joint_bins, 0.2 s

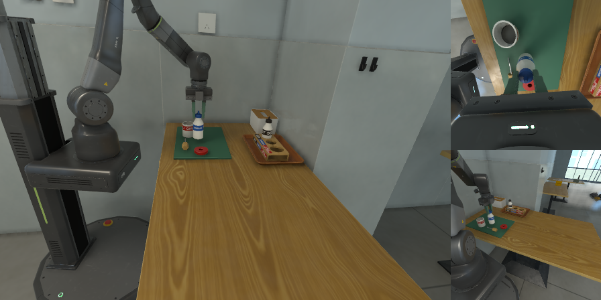R joints -43 28 101 0 51 -57, 399 230 142, 0 0 -100, 98 18 0, 29. Torso joints 396. Base. Camera 522 -778 469, 1 90 -44, 100 2 6

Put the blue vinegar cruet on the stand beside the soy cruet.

139 136 108 128 141 117 0 128 128 128 128
